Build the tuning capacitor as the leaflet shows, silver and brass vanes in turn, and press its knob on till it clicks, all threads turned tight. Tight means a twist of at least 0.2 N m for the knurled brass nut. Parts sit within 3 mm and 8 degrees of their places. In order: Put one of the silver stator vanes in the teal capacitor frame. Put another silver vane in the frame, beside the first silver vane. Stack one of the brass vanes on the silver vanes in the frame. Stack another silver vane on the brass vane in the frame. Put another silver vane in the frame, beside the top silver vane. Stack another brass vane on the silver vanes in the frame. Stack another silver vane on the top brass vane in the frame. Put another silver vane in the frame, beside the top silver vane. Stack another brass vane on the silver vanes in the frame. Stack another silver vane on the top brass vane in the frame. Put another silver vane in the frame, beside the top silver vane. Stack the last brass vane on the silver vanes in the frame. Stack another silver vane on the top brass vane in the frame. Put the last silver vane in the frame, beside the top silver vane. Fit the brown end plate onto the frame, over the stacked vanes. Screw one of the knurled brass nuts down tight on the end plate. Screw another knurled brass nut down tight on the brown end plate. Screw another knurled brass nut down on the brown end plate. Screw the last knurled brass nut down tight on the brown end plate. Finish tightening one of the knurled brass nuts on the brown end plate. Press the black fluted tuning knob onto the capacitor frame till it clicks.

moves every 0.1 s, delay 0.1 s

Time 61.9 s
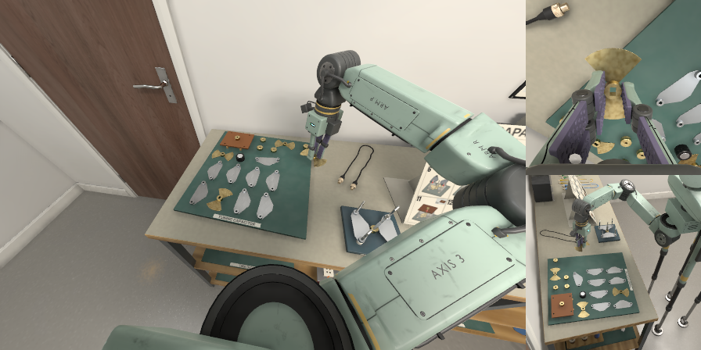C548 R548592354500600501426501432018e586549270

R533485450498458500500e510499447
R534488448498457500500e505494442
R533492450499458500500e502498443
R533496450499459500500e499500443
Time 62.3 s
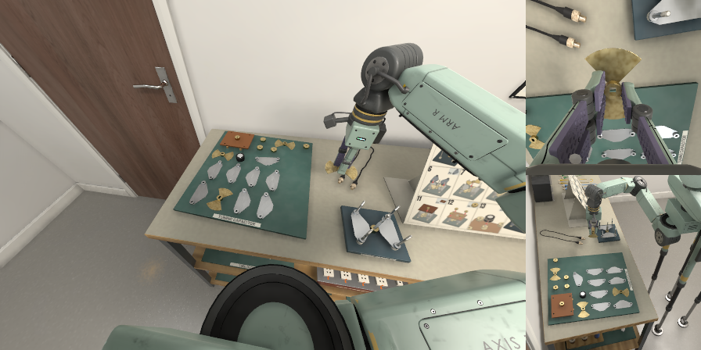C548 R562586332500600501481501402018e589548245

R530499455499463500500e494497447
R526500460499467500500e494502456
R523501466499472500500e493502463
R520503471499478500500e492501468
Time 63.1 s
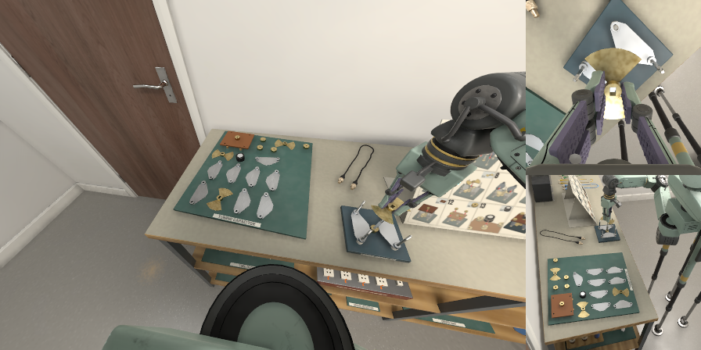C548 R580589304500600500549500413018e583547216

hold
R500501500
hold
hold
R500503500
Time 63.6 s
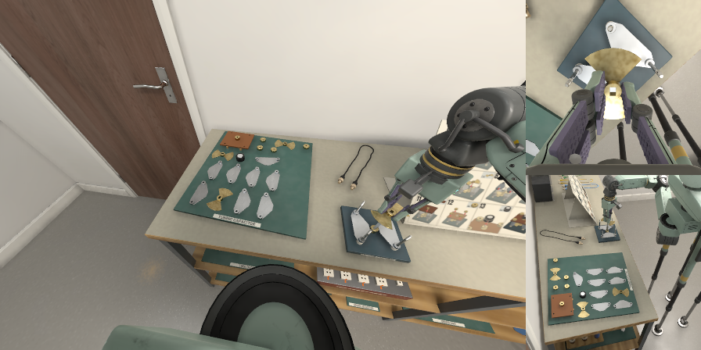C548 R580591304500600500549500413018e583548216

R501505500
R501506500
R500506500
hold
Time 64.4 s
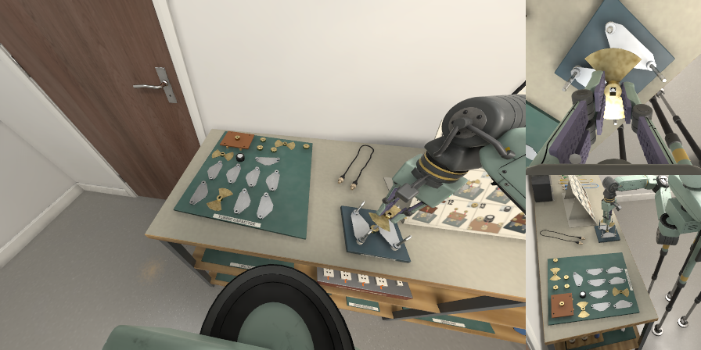C548 R580594304500600500549500413018e583550215

R500524500
R500526500
R500525500
R500521500501499499500
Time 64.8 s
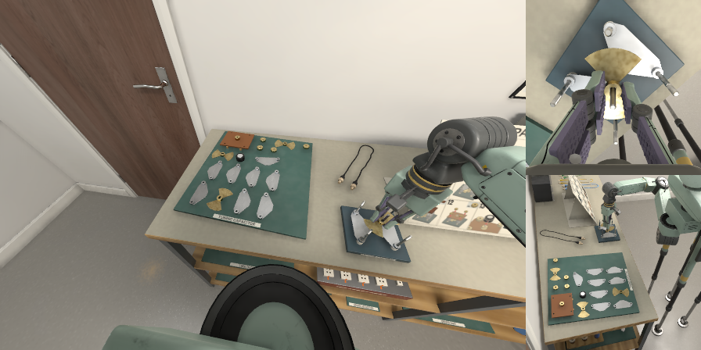C548 R580605304500600500549500413018e585555215

R500515500
R500510500500500500500
R500505500
hold
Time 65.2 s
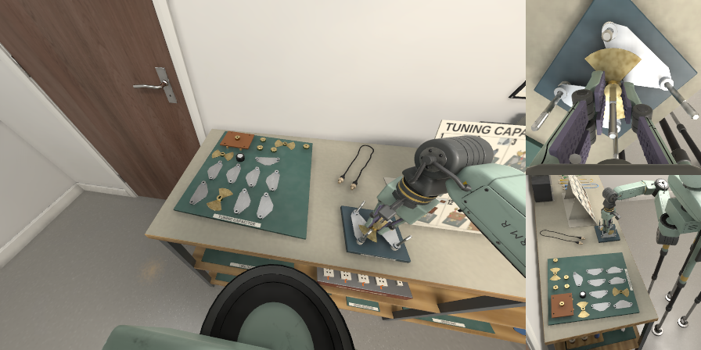C548 R580611304500600500549500413018e585558214

hold
R500501500500500500510
hold
hold
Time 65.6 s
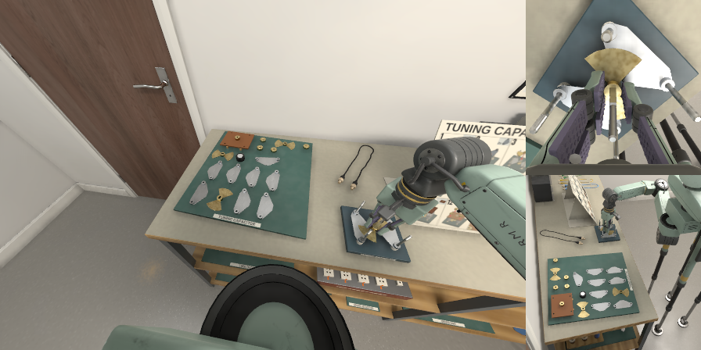C548 R580611304500600500549500413023e585558214

hold
hold
hold
R499490500500500500540
R500478500500500500540
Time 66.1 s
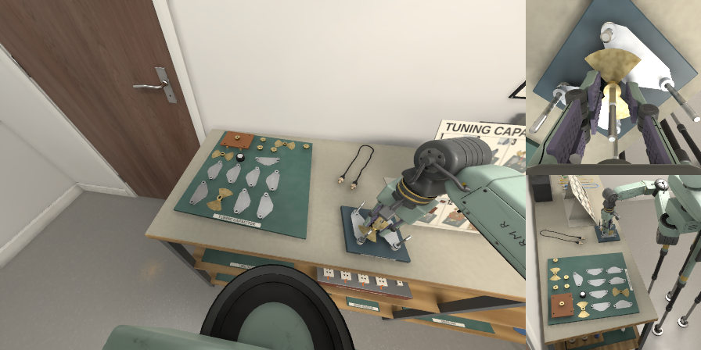C548 R580611304500600500549500413028e585557214

R500466500500500500540
R498461501500501500540e495478504
R490458507500504500540e495473511
R480460515499508500540e496471519
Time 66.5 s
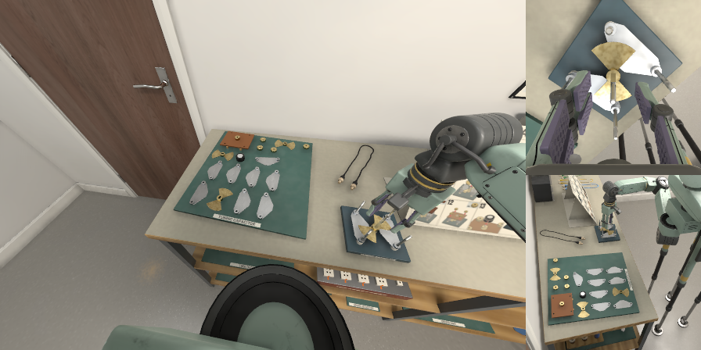C548 R579596304500600500548500412058e583548216

R466475525500511501540e498473529
R456493532500513501537e507490539
R450503535500514500500e509495547
R449507535500515500500e509501552
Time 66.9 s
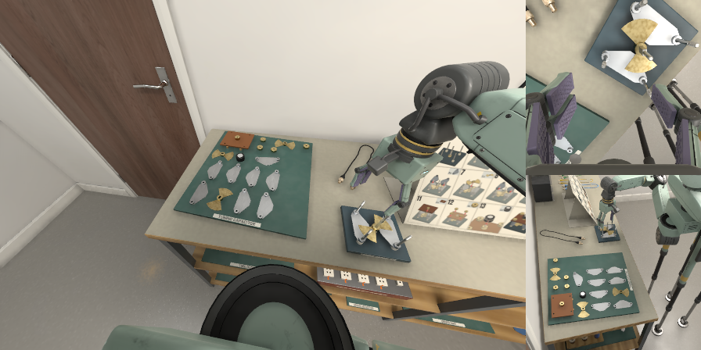C548 R564587316500600500532500405093e585541232

R451510534500515500500e504499553
R453515534500514501500e503506554
R453518533501514501500e500507554
R453520533501514501500e498513557
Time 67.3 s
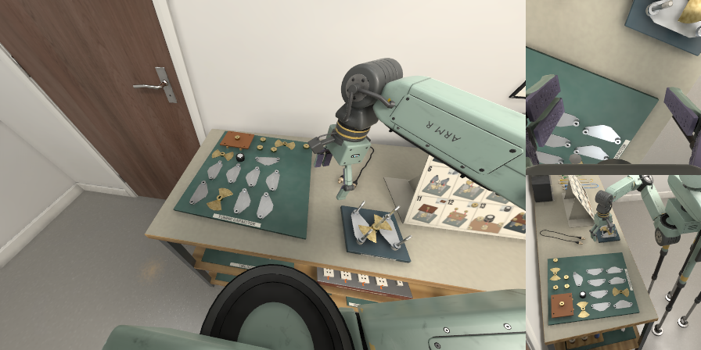C548 R543592331500600499511499401108e586542257

R457520530501513500500e493510553
R459519529501512500500
R464517526501511500500e487503541
R469516522501510501500e490515538
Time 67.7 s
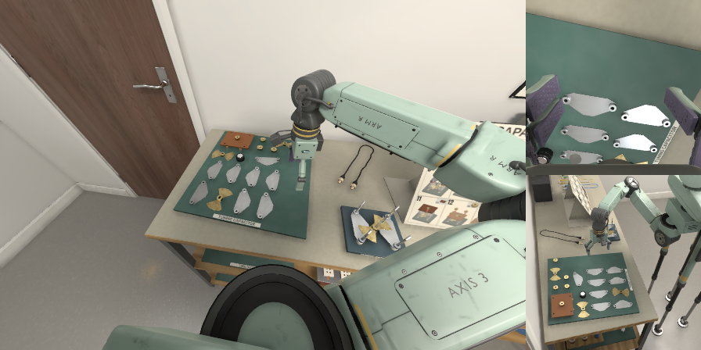C548 R524600345501600499491499400108e582544278

R475517518501508501500e492517531
R480517515501506500500
R488517509501504500500
R494515505
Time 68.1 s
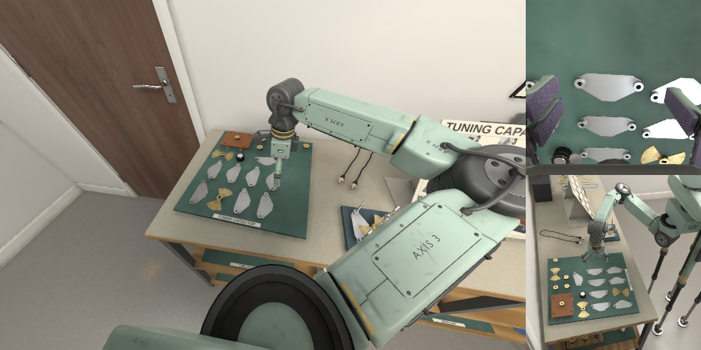C548 R514607352501600500480500402108e578549289

R498510502500501500500
hold
hold
hold
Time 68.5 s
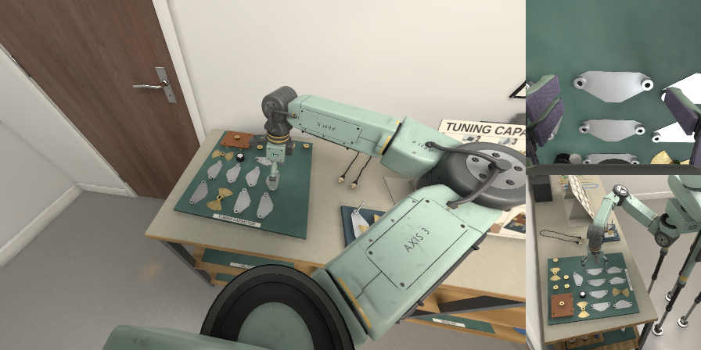C548 R513611353500600500478500402108e578550291

hold
R500509499
R500518499
R500518500
R500514500
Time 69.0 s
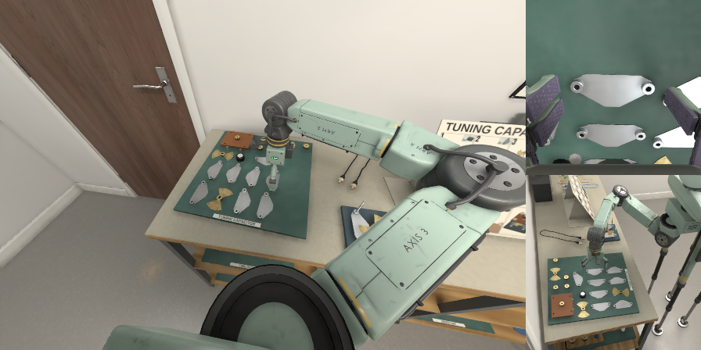C548 R513616353500600500478500402108e579553291

R500508499
R500503500
hold
hold
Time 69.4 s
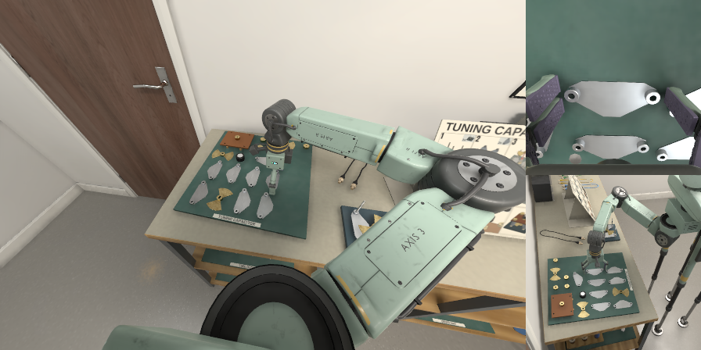C548 R513619353500600500478500402108e579554291

R500499500500500501480
hold
R500500500
hold
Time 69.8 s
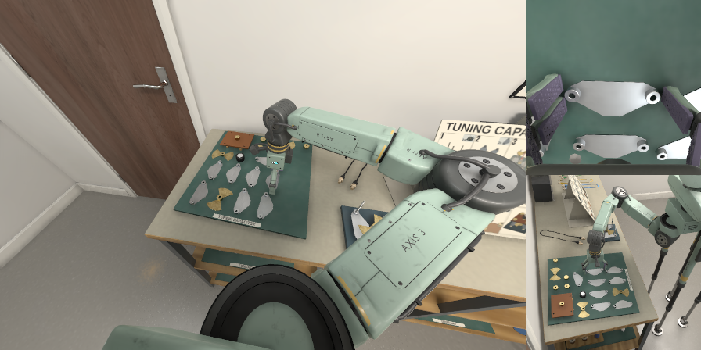C548 R513618353500600500479500402097e579554291

hold
hold
hold
hold
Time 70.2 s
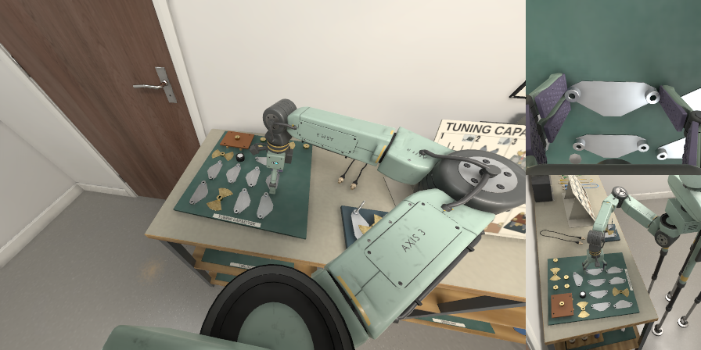C548 R513618353500600500479500402096e579554291

R500489500
R501476499
R507466496
R516463491
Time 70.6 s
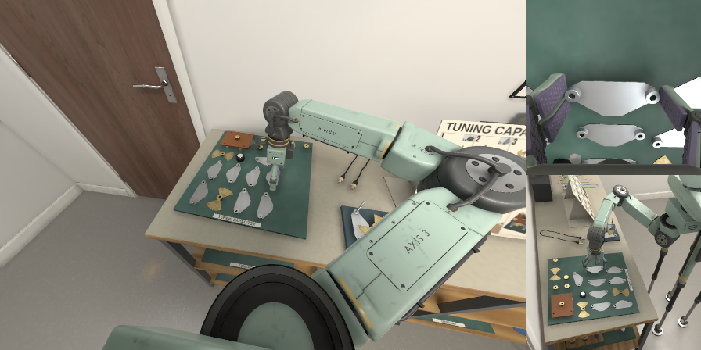C548 R514609352500600500478500402096e579550288

R530470481
R543478473500499500500
R550483468
R551485467499499499500
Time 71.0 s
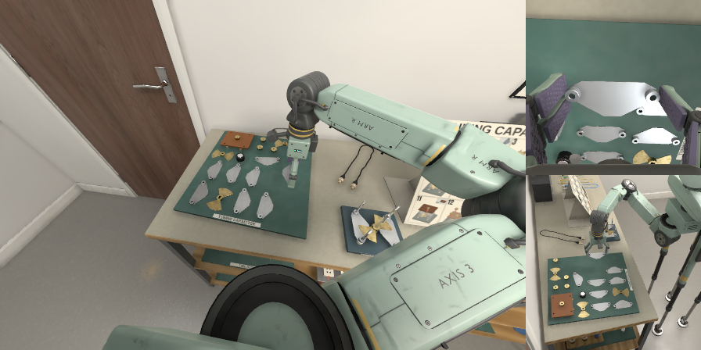C548 R531598341499600501479501402096e586548269

R553486466499499499500
R553486467
R553488467499499500500e504505448
R554490466e497495445
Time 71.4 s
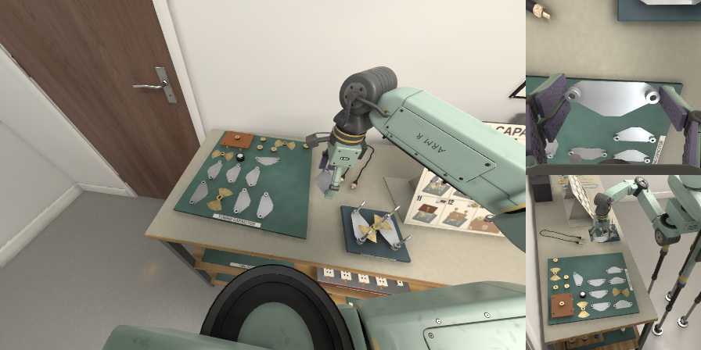C548 R553592326499600501481501402096e590551245

R554494466499499499500e495498448
R551497468499498499500e492497454
R546499471e490494461
R543499473e491498467
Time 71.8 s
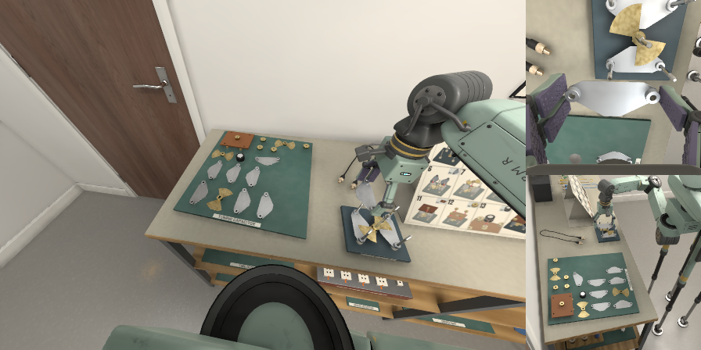C548 R575590312499600500483500401096e586550224

R538501476e494505475
R531504481e493500480
R523508486e492493485
R516512490500499500500e494496489
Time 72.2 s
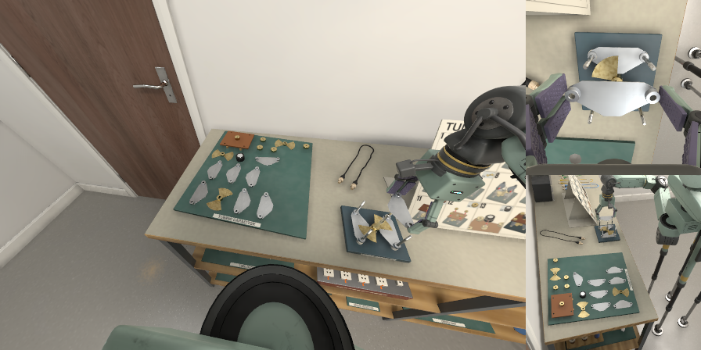C548 R589592303500600500483500401096e583549215

R508513495
R503510499
R500505500
hold
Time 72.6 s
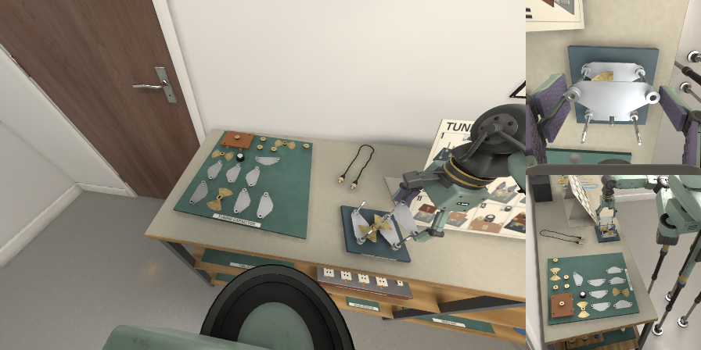C548 R591596302499600500484500401096e583550213

hold
R500500500
R500501500
R500503500
R500504500
R500505500
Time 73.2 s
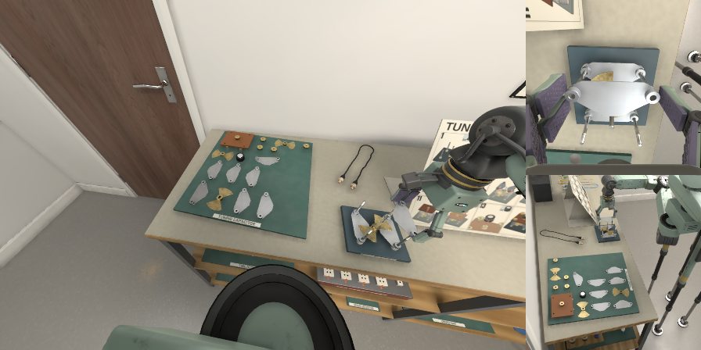C548 R591597302499600500484500401096e583551213

R500506500
R500504500
hold
hold
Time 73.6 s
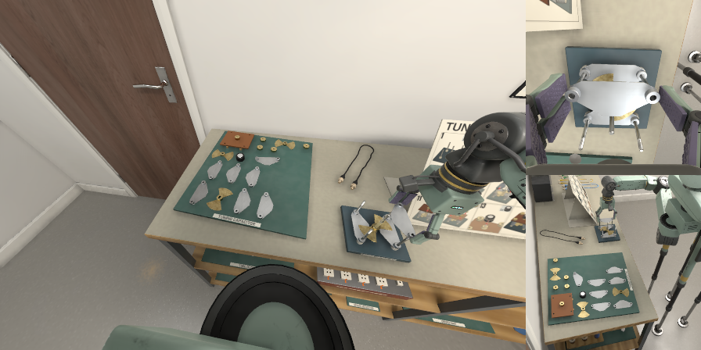C548 R591599302499600500484500401096e583552213

R500510500
R500521500
R500525500
R500523500
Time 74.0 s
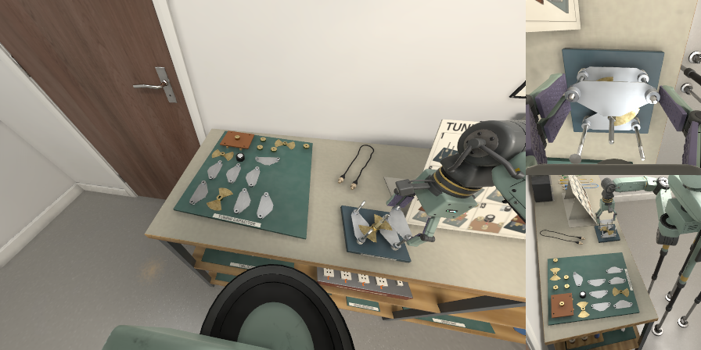C548 R591605302499600500484500401096e584555212

R499518500
R500513500
R500507500
hold
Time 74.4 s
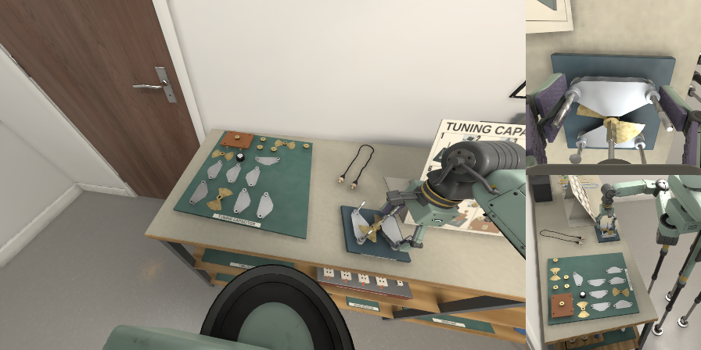C548 R591612302499600500484500401096e584558212

hold
R500501500500501500511
hold
R500500500
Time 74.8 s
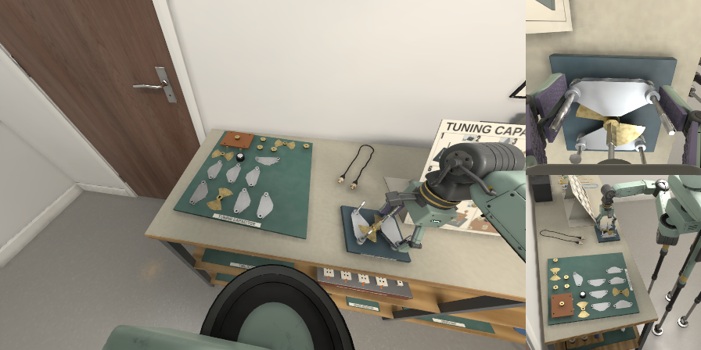C548 R591612302500600500483500401100e584558212

hold
hold
hold
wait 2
R500489500
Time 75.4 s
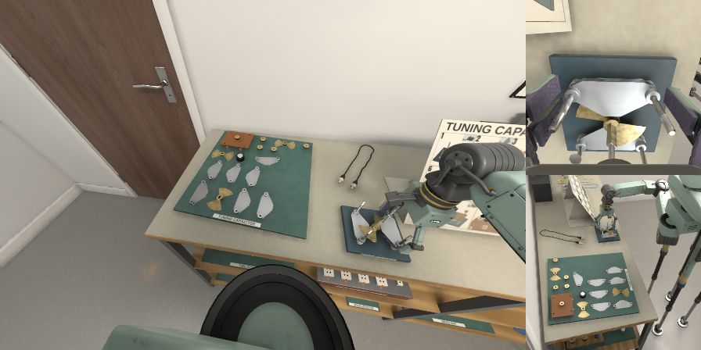C548 R591612302500600500483500401108e584558212

R500476500
R500464500
R497459501
R481462505
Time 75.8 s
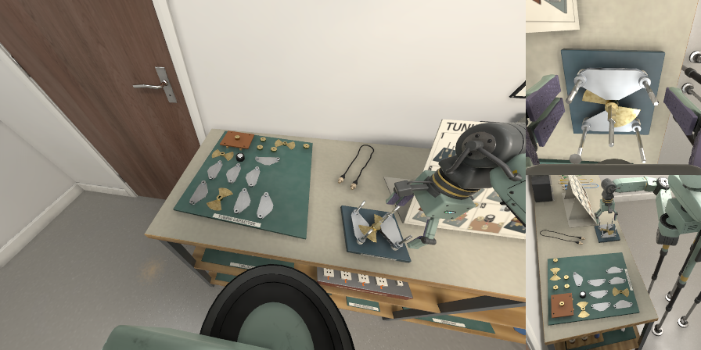C548 R591598302500600500483500401108e583552213

R463470510500501500500
R450485514
R443496516499501500500e500481519
R439504516
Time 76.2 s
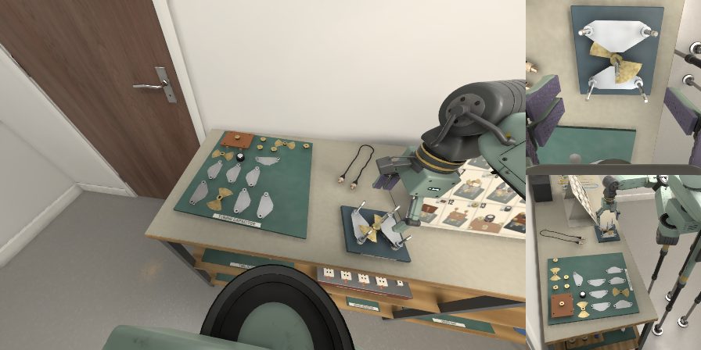C548 R571590308501600500482500402108e582543219

R439507516500502501500e508498531
R439510516e510503537
R441513516500501501500e512509545
R439515516500501501500e509506551
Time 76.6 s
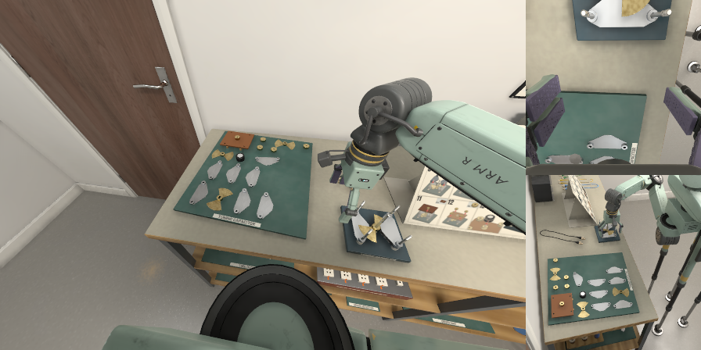C548 R545594315501600499480500402108e586542235

R439517516501501501500e506509558
R443516515501502501500e500504558
R448514514e495505557
R453513512500501501500e493508555
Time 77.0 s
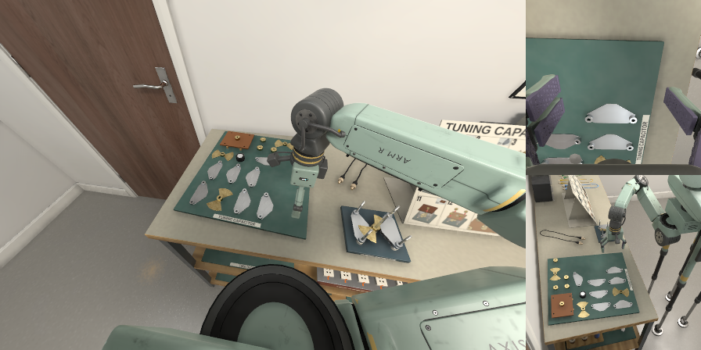C548 R520601322501600500477500403108e586544261

R459514511e490504546
R465514510e489504540
R473514507e493516535
R483516505501501501500e496519525
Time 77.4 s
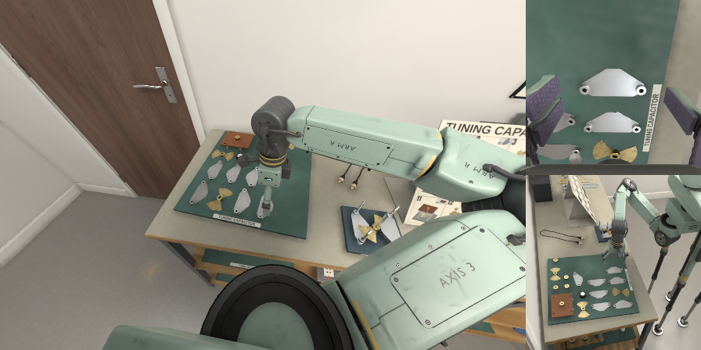C548 R505607326500600500477500403108e582547280

R491516502
R496509501
R499503500
R500500500500500500500
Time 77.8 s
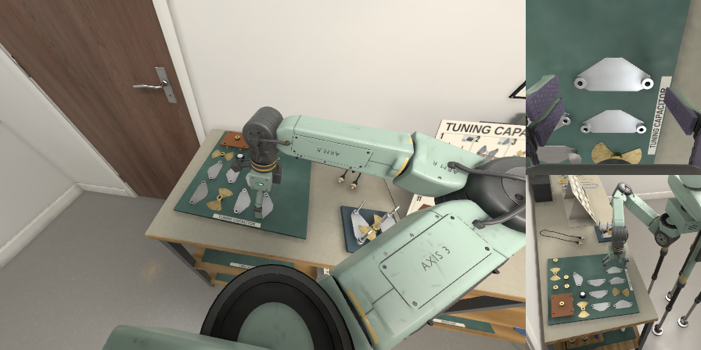C548 R502611327500600500476500403108e582550283

hold
R500501500
R500509500
R500518499
R500519499
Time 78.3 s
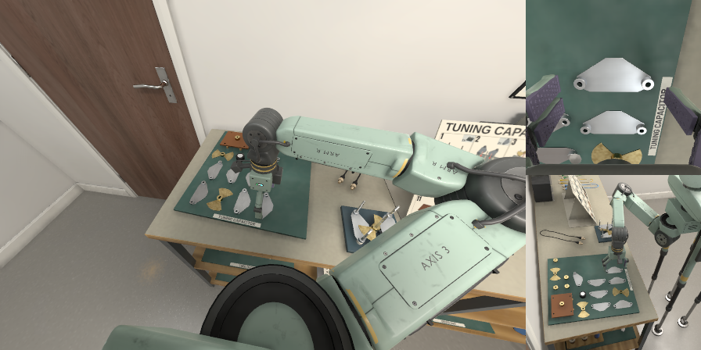C548 R502614327500600500476500403108e582552284

R500514500
R500508500
hold
hold
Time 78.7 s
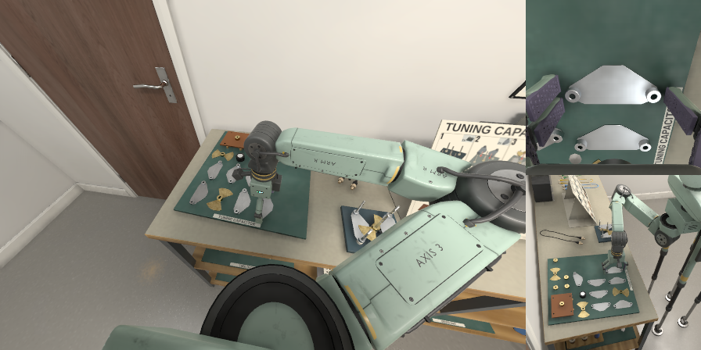C548 R502619326500600500476500403108e582554285

hold
R500499500500500500480
hold
R500500500
hold
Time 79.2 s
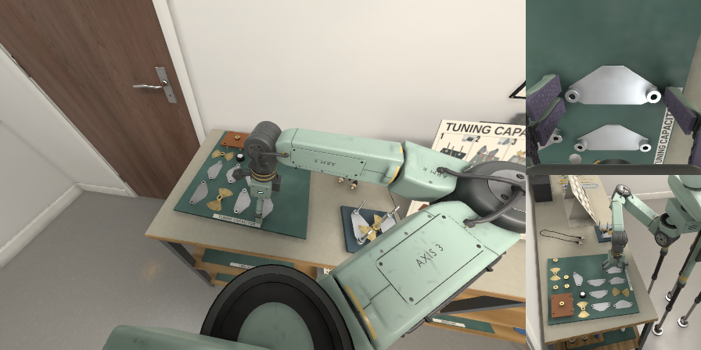C548 R502619326500600500476500403101e582554284

hold
hold
hold
hold
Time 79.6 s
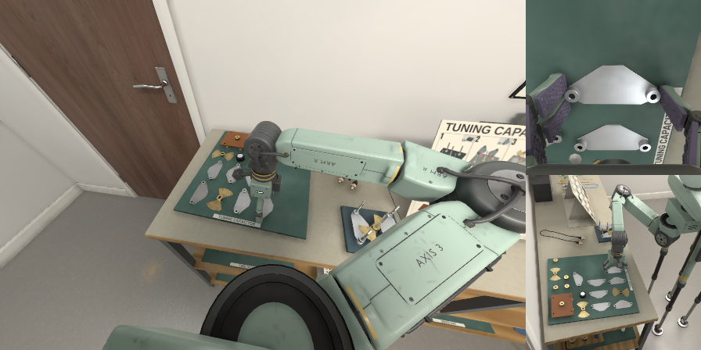C548 R502619326500600500476500403096e582554285

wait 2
R500490500
R501478500
R505469498
R512464497
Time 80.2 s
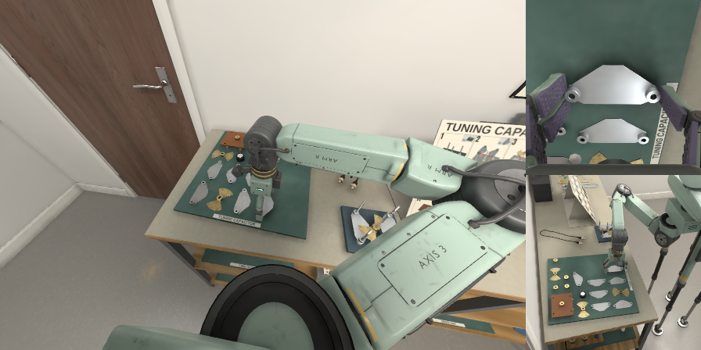C548 R503612326500600500476500403096e582550282

R526465493499499500500
R541470488
R550475485499499500500
R553479485500499500500
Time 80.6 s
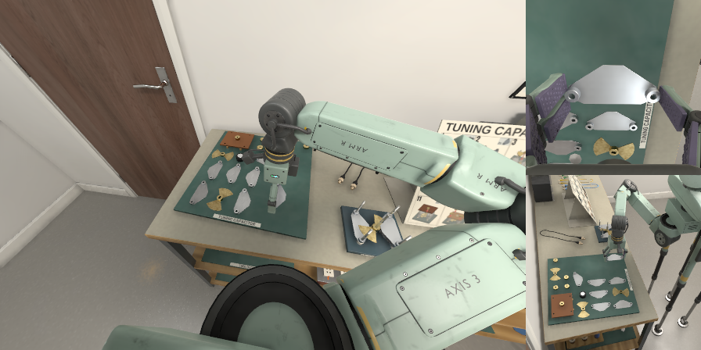C548 R516598322499600500477500403096e588551265

R556482484500498499500e508500440
R557487483e500489437
R556492484499499499500e497492443
R554496485e494495450
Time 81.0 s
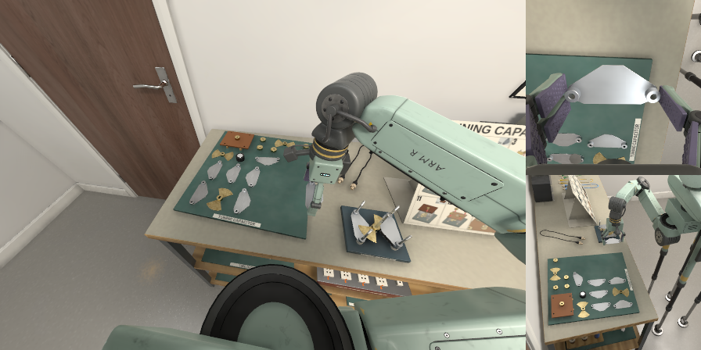C548 R540591315500600501480501402096e589550239

R548499486499499499500e493496459
R544500487500499499500e493500468
R538501489500499499500e492495471
R532504491e492494477
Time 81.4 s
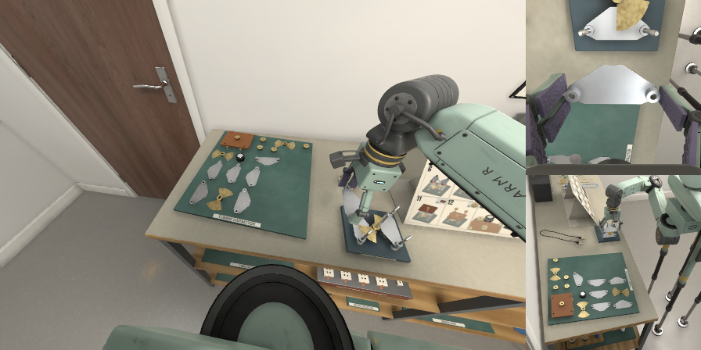C548 R560590309499600500481500402096e586549224

R524508493e495499485
R515512496
R507512498
R503510499
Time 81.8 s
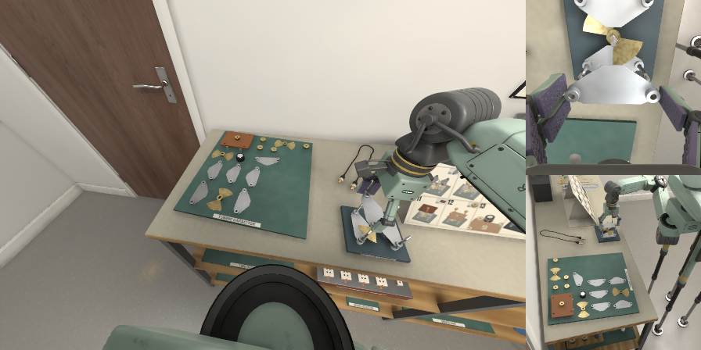C548 R569594306500600500481500402096e585551219

R500506499
R500502500
hold
hold
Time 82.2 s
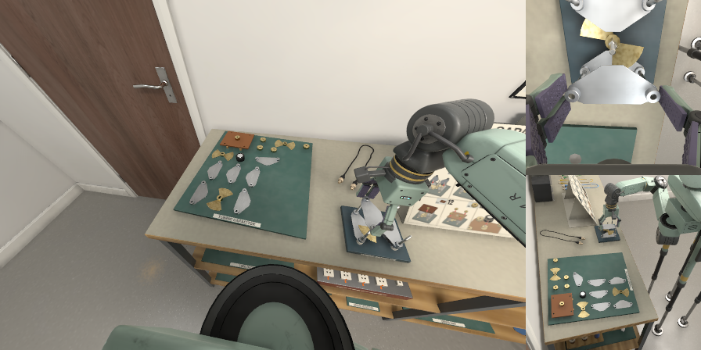C548 R569597306500600500481500402096e585552219

R500502500
R500505500500499500500
R500506500
R500506500
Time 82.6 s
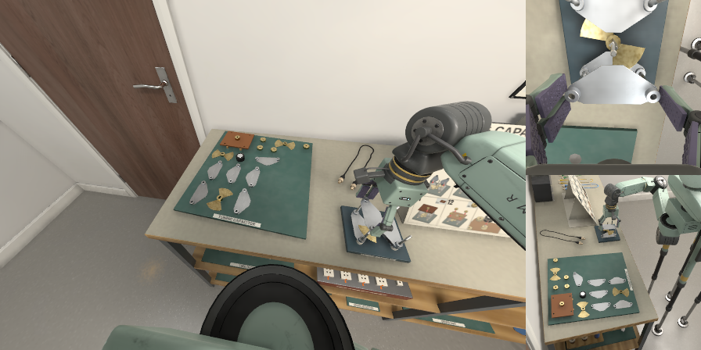C548 R569598306500600500482500402096e585553219

hold
hold
hold
R500510500
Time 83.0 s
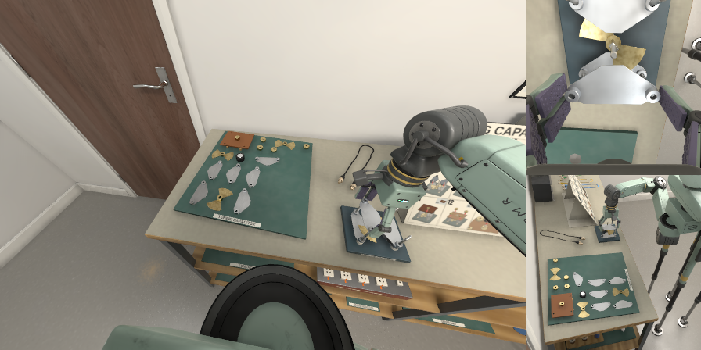C548 R569599306500600500482500402096e585553218

R500520500
R500525500
R500524500
R499519500
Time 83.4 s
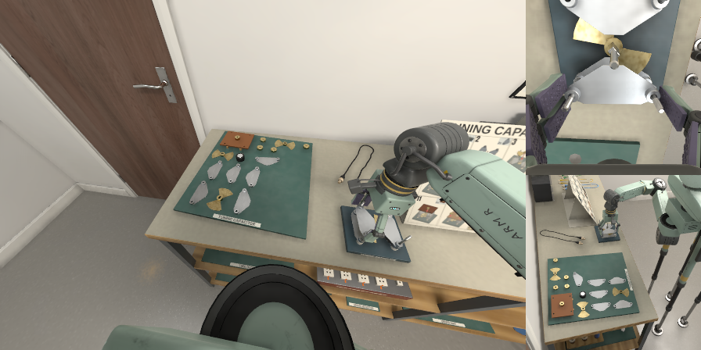C548 R569609306500600500482500402096e587558218

R500512500
R500506500
hold
hold
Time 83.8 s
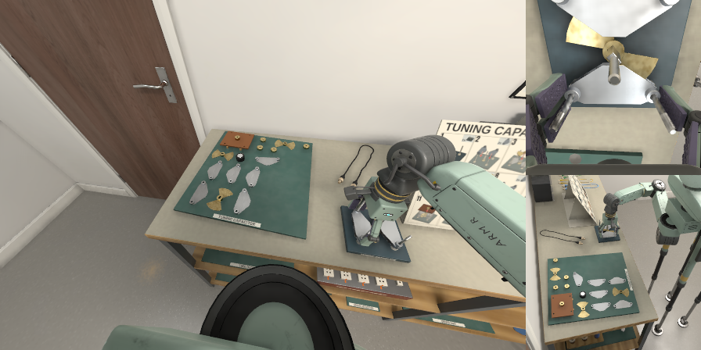C548 R569612306500600500482500402096e587559218

R500501500500501500511
hold
hold
hold
hold
